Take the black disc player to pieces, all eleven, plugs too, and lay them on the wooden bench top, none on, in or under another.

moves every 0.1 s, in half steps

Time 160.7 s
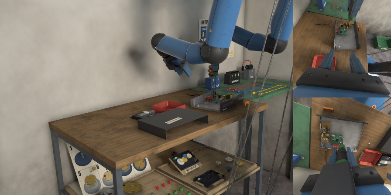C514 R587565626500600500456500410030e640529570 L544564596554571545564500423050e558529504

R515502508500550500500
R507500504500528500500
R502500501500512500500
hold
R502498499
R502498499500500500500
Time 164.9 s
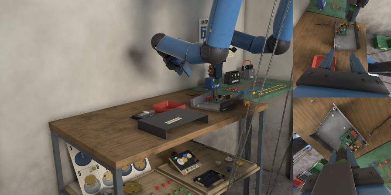C514 R589575627500600500465500594030e642530569 L544564595554571545564500423050e558529504

R500504500500388500500
R500504500500388500500
R500506500500386500500
R500504500500386500500
R500504500499388498500
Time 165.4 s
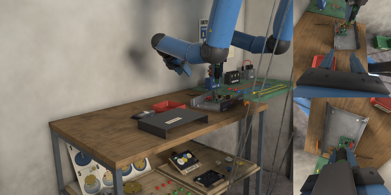C514 R589575627500600500401500514030e642530569 L544564595554571545564500423050e558529504

R500504500499388498500
R500506500500396500500
R500506500500436500500
R500506500500478500500
hold
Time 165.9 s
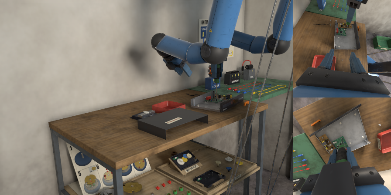C514 R589575627500600501415500447030e642530569 L544564595554571545564500423050e558529504

hold
R500496500
R500490500500508500500
R500488500498548501500
R500494500500590500500
